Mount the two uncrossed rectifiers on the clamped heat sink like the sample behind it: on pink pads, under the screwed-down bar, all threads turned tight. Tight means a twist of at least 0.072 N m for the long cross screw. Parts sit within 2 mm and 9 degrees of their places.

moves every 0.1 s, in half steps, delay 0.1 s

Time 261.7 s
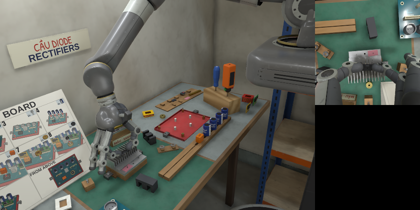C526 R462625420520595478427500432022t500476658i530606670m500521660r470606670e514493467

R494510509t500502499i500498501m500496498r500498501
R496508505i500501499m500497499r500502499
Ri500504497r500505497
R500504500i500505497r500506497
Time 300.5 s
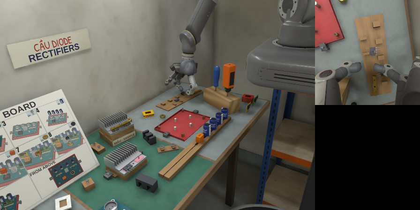C526 R526628546487599494449499586030t500472658i530625657m500525660r470625657e576478512

R496500491498536501500
R496498491498536501500
R497500492500536503500
R496500495501536504500
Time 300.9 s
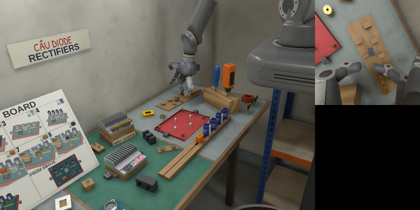C526 R525628544484599497479499598030t500472658i530625657m500525660r470625657e575476510

R496500495500536503500
R494500495500536503500
R492500496501536502500
R493498497501536502500
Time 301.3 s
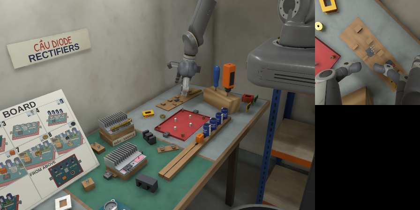C526 R524628543481598501504499600030t500472658i530625657m500525660r470625657e571474508

R492498496502536503500
R492500496502536503500
R493500497501536502500
R490500497501536502500
